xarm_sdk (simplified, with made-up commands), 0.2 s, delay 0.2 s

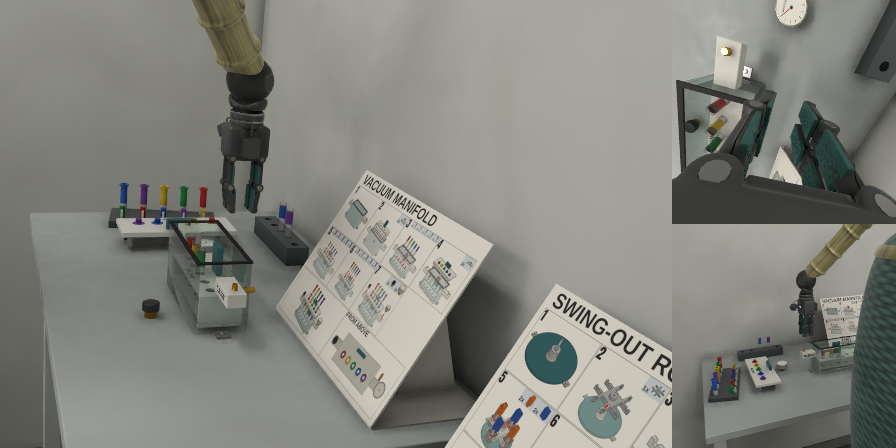R 760 -144 164, -1 -1 -100, 99 -14 -1, 30. Camera 125 -1520 576, 51 82 -28, 86 -50 10
arm.set_servo_cartesian([760.2, -143.7, 163.8, -179.5, 0.4, 81.8])
arm.set_gripper_position(230)

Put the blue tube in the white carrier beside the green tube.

arm.set_servo_cartesian([855.2, -57.7, 163.4, -179.8, 0.2, 81.8])
